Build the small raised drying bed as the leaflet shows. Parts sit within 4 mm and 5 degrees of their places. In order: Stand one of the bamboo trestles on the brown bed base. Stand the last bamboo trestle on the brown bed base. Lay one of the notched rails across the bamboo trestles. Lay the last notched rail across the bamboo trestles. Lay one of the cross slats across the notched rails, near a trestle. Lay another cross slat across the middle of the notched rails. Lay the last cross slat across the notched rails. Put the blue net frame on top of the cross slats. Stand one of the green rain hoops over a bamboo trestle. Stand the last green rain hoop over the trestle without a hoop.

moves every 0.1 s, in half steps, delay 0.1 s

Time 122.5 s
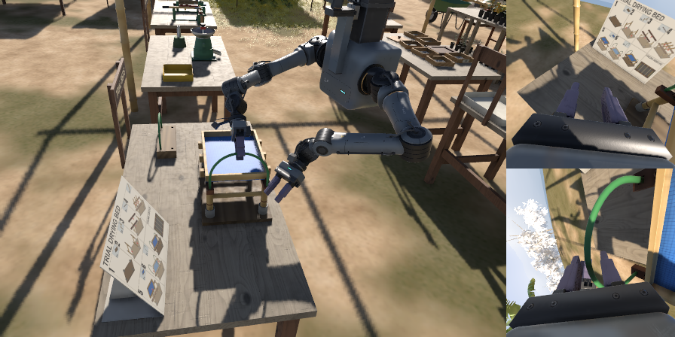C535 R499688529513560421491580559036e517652653 L528705495441559445432500573043e638644497

R493476532
R491466546
R492462550
R494466543
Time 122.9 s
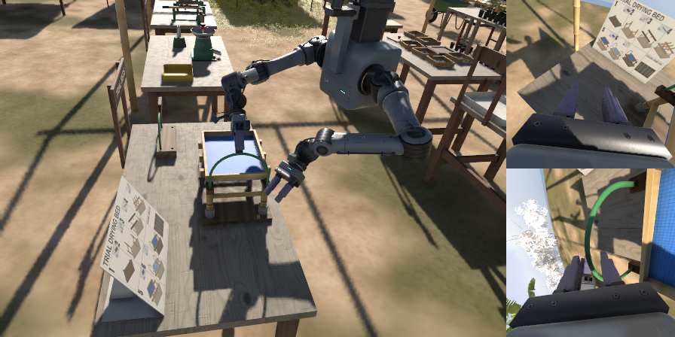C535 R498682537512560421491580559036e512653662 L528705495441559445432500573043e638644497

R494474533
R497486520
R499496506
hold
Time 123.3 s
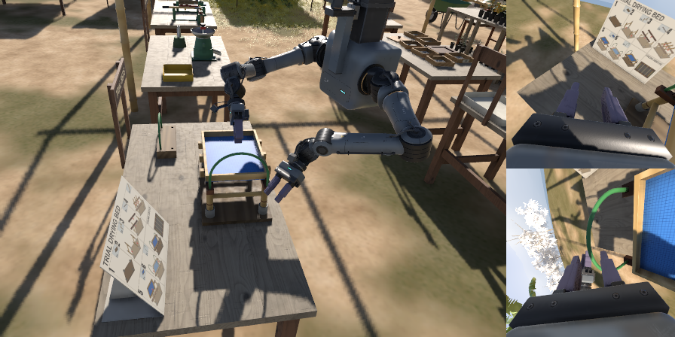C535 R497677543512560421491580559036e511652667 L528705495441559445432500573043e638644497

hold
hold
R483508517500508500500
R464518536497516500500
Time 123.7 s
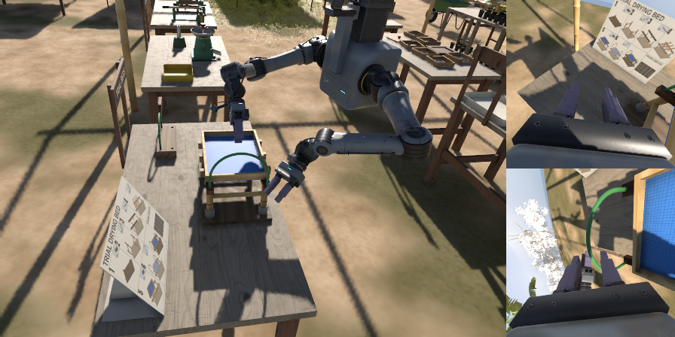C535 R497677543513560421491580559036e511652666 L528705495441559445432500573043e638644497

R446528556493524500500
R436534568490528500500
R429538573492530499500
R428536574492532499500
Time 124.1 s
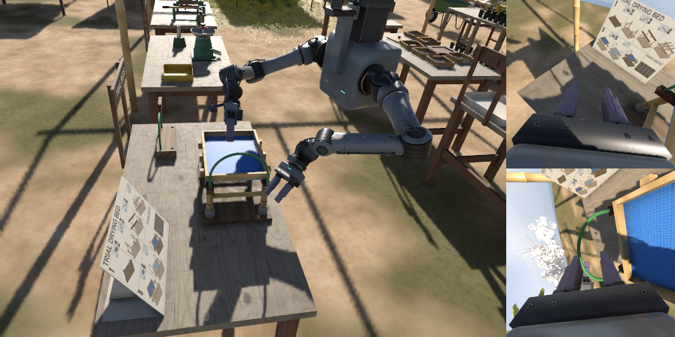C535 R486683554499556417501583556036e510661680 L528705495441559445432500573043e638644497

R429534576492532499500
R431536579493532500500
R431532579494530499500
R432532581496530498500
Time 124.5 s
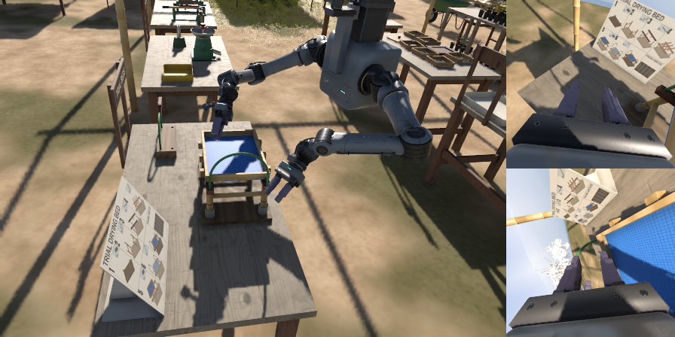C535 R470690571479552417514586550036e513669697 L528705495441559445432500573043e638644497

R433528585497530500500
R435528588500528500500
R438524589500528500500
R439522590502528499500
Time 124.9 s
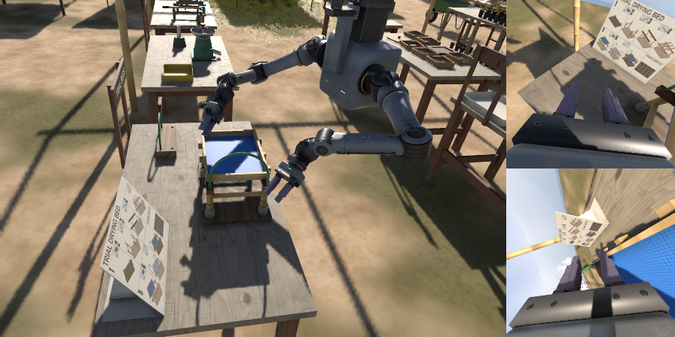C535 R456697590462550423525586544036e516673711 L528705495441559445432500573043e638644497

R440524592503526498500
R440522592503526498500
R440522592503528498500
R440522592502528499500
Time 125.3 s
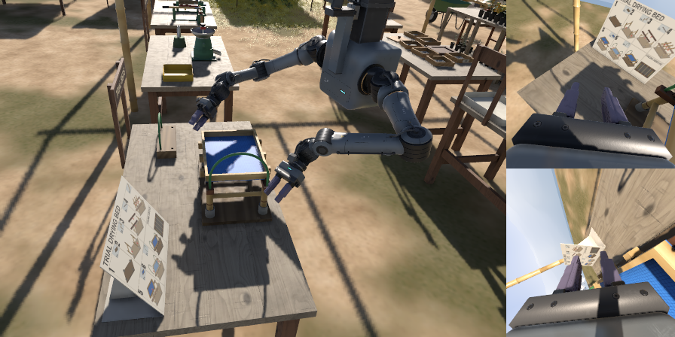C535 R442702611447552433535585539036e520673721 L528705495441559445432500573043e638644497

R439522593502528499500
R442522594503528498500
R442522594503528498500
R442522594503528498500
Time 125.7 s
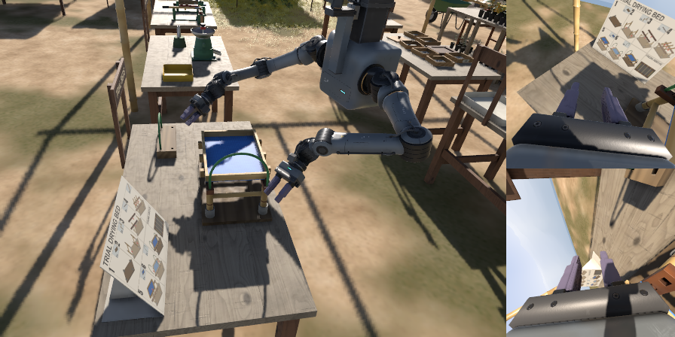C535 R427708634434554449545584531036e523672729 L528705495441559445432500573043e638644497

R443522592503528498500
R443522592503528498500e500490510
R442522594503528498500
R442520594502528499500
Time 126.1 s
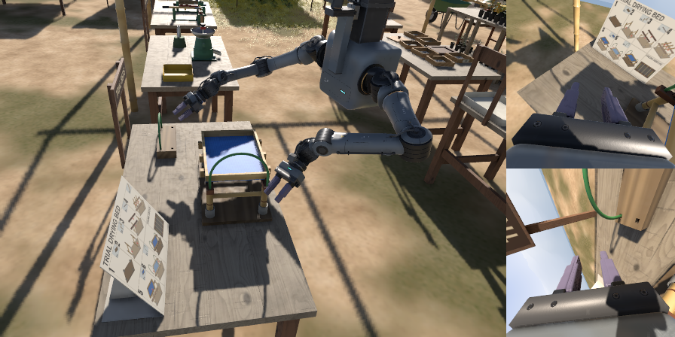C535 R416712652426557463552582523036e523671731 L528705495441559445432500573043e638644497

R445522591502526499500
R448520586503524498500
R457516570503520498500
R470512551503514500500
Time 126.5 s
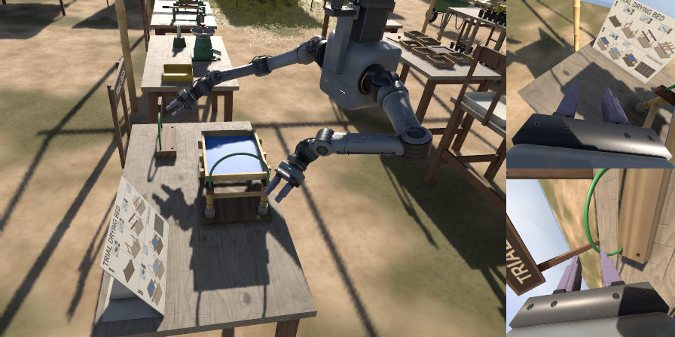C535 R404717673422558479557581514036e522670730 L528705495441559445432500573043e638644497

R485508528501508502500
R496502508500504500500
hold
hold
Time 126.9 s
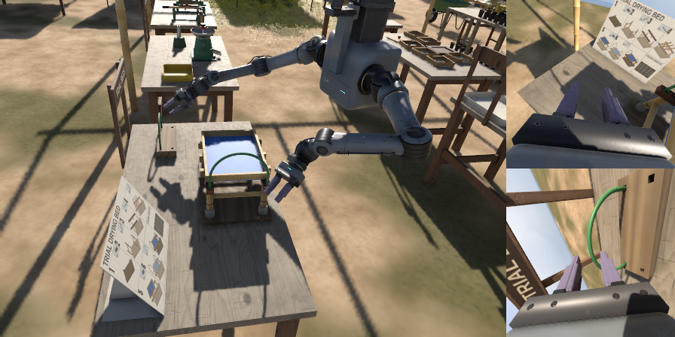C535 R399718680420559485558581511036e521670729 L528705495441559445432500573043e638644497

R485512496
R468524493
R460528489
R460528492
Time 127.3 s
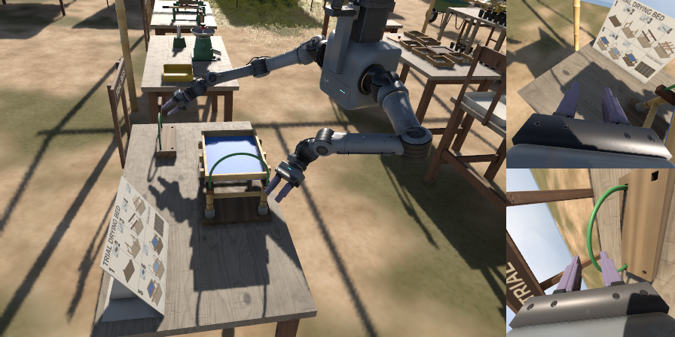C535 R396721679420559485558581510036e519670724 L528705495441559445432500573043e638644497

R467524494
R475518496
R478518496
R478516496
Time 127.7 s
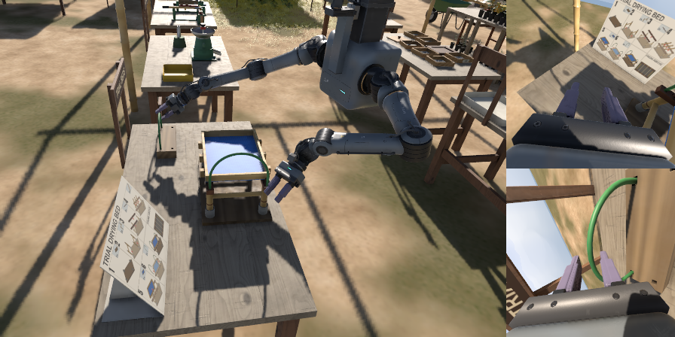C535 R388726678420559485558581511036e514669712 L528705495441559445432500573043e638644497

R486508498
R496502498
hold
R501502502502500499464
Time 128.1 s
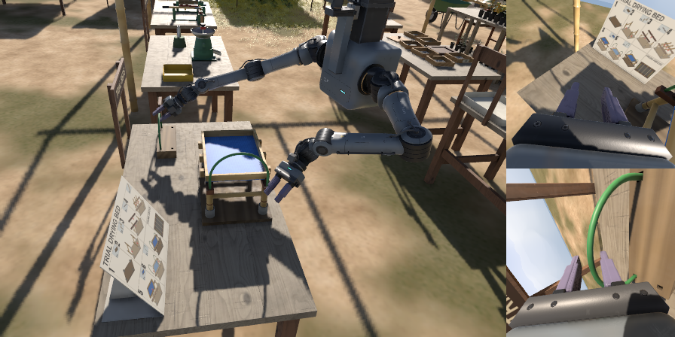C535 R385728677420558485557581510036e512667704 L528705495441559445432500573043e638644497

hold
hold
hold
hold
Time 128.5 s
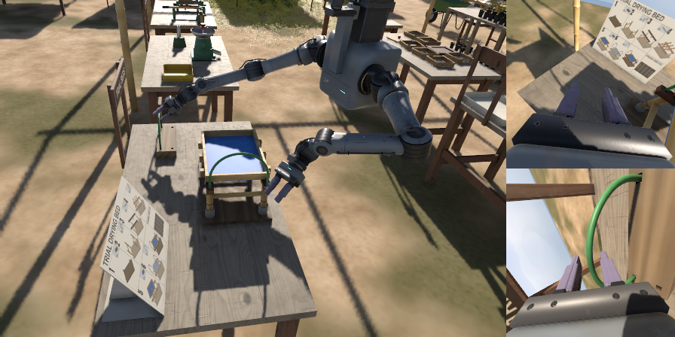C535 R385729677421559485558581511034e512667704 L528705495441559445432500573043e638644497

hold
hold
hold
hold
hold
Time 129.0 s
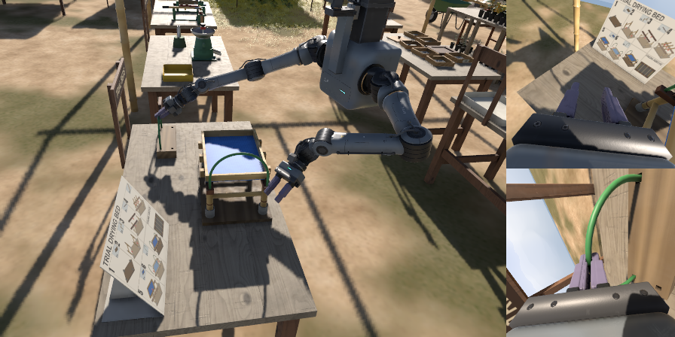C535 R385729677421559485558581511009e512667704 L528705495441559445432500573043e638644497

R500478500
R500456500
R498436501
R500422497498498501500
